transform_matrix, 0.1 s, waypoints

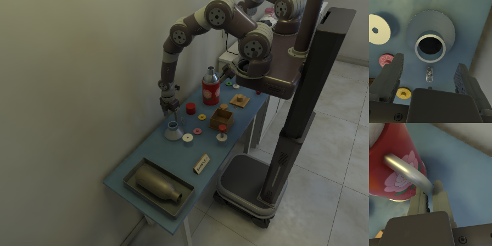R 396 -175 98, 50 49 -71, 70 -71 0, 11. L 430 280 144, 0 -1 -100, 100 -7 0, 74. Base. Camera -191 932 982, 45 -55 -71, -82 -57 -8
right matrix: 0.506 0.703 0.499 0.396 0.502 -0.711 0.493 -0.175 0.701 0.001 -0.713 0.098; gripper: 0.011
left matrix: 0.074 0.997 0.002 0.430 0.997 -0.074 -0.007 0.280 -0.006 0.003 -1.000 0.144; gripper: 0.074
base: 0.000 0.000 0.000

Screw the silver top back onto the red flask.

right matrix: 0.500 0.704 0.504 0.396 0.509 -0.710 0.487 -0.176 0.701 0.013 -0.713 0.098; gripper: 0.000
left matrix: 0.073 0.997 0.003 0.430 0.997 -0.073 0.001 0.283 0.002 0.003 -1.000 0.142
